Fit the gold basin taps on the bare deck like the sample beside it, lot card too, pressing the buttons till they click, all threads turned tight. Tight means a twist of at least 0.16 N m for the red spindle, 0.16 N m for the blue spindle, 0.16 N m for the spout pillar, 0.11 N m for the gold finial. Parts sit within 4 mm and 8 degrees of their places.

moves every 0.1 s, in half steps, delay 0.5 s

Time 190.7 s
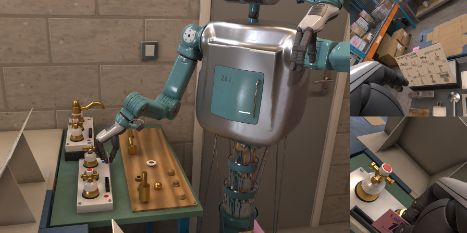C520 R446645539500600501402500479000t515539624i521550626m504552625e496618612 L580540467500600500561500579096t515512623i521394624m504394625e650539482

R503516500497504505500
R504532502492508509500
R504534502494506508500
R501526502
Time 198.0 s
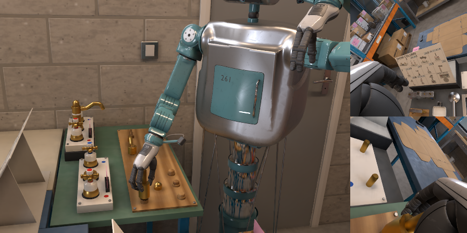C520 R480654517501600499439500421030t515524624i521569625m504570625e497618609 L579540467500600500561500579096t515512623i521394624m504394625e650539482

R398458556503446500500
R401466556500442500500
R406474554499438498500
R414496547499438498500
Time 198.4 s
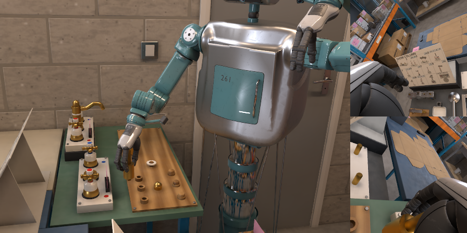C520 R464641526500600499453500412030t515524624i521569625m504570625e485613616 L579540467500600500561500579096t515512623i521394624m504394625e650539482

R426518540500444500500
R457542524500464500500
R487550509500484500500
R501534502
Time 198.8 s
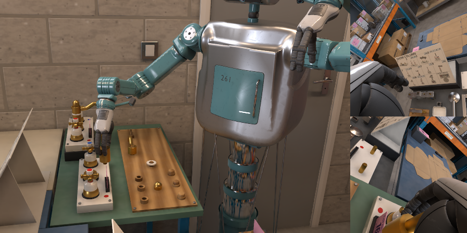C520 R443633538500600501491501400030t515524624i521569625m504570625e468600627 L579540467500600500561500579096t515512623i521394624m504394625e650539482

hold
R500500500
hold
R500502500
